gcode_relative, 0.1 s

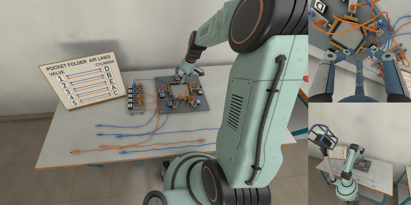R 514 -9 986, 0 11 -99, -17 98 10, 33, tips 0 -25 147, 21 13 147, -21 12 147. Base. Head -5 60. Camera 35 204 1551, 50 -4 -87, -9 -100 0

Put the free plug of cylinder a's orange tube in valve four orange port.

G91 G1 X-13.5 Y18.3 Z0.3 A2.7 B2.2 C-6.3 S33.2
